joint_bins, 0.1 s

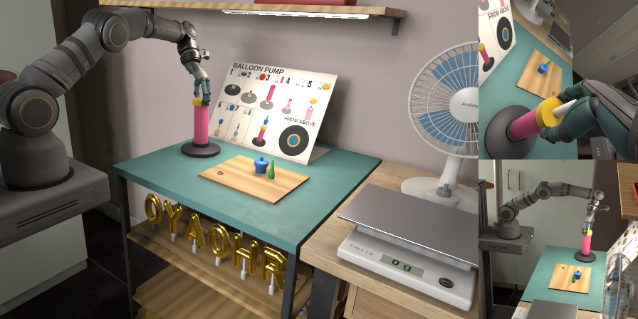R joints 2 47 12 52 -40 101 121, 552 -58 1054, 0 1 -100, -40 -92 -1, 49, tips 12 11 104, 18 74 108, 3 72 105. Torso joints 580. Base. Camera -267 -778 1300, 76 53 -38, 58 -81 5

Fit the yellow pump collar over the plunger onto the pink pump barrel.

127 132 127 122 130 132 130 106 128 128 128 128 128 128 128 128 128 128 128 128 128
